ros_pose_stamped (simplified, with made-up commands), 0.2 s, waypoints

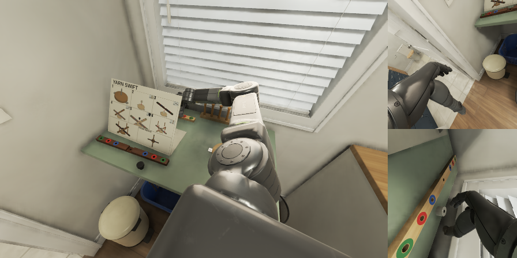R 460 -737 879, 6 -62 -78, 100 4 5, 59, tips 15 10 124, 24 84 125, 7 85 125, -10 41 66, -21 39 59. L 400 296 1055, 0 0 -100, -91 42 0, 96, tips 15 12 123, 21 -106 124, 4 -106 125, -13 -107 122, -28 -104 102. Base. Head -62 43. Camera 44 -75 1400, 32 -65 -69, -89 -46 3
right_pose: {position: {x: 0.4602, y: -0.7370, z: 0.8789}, orientation: {x: 0.659, y: 0.675, z: -0.213, w: 0.255}}
right_gripper: {position: 0.0595}
right_thumb: {thumb_x: 0.0151, thumb_y: 0.0098, thumb_z: 0.1244}
right_index: {index_x: 0.0238, index_y: 0.0840, index_z: 0.1253}
right_middle: {middle_x: 0.0065, middle_y: 0.0845, middle_z: 0.1254}
right_ring: {ring_x: -0.0097, ring_y: 0.0407, ring_z: 0.0662}
right_little: {little_x: -0.0212, little_y: 0.0389, little_z: 0.0591}
left_pose: {position: {x: 0.3997, y: 0.2956, z: 1.0555}, orientation: {x: 0.536, y: -0.844, z: -0.002, w: 0.001}}
left_gripper: {position: 0.0960}
left_thumb: {thumb_x: 0.0151, thumb_y: 0.0120, thumb_z: 0.1231}
left_index: {index_x: 0.0211, index_y: -0.1057, index_z: 0.1242}
left_middle: {middle_x: 0.0040, middle_y: -0.1062, middle_z: 0.1253}
left_ring: {ring_x: -0.0125, ring_y: -0.1069, ring_z: 0.1215}
left_little: {little_x: -0.0281, little_y: -0.1044, little_z: 0.1022}
base: {forward: 0.0000, left: 0.0000, turn_left: 0.000}
head: {pan: -1.091, tilt: 0.742}

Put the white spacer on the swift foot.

right_pose: {position: {x: 0.4701, y: -0.7347, z: 0.8786}, orientation: {x: 0.632, y: 0.691, z: -0.214, w: 0.279}}
right_gripper: {position: 0.0600}
right_thumb: {thumb_x: 0.0153, thumb_y: 0.0088, thumb_z: 0.1243}
right_index: {index_x: 0.0238, index_y: 0.0842, index_z: 0.1253}
right_middle: {middle_x: 0.0066, middle_y: 0.0846, middle_z: 0.1254}
right_ring: {ring_x: -0.0098, ring_y: 0.0409, ring_z: 0.0662}
right_little: {little_x: -0.0207, little_y: 0.0389, little_z: 0.0598}
left_pose: {position: {x: 0.3997, y: 0.2957, z: 1.0555}, orientation: {x: 0.536, y: -0.844, z: -0.001, w: 0.001}}
base: {forward: 0.0002, left: 0.0001, turn_left: 0.000}
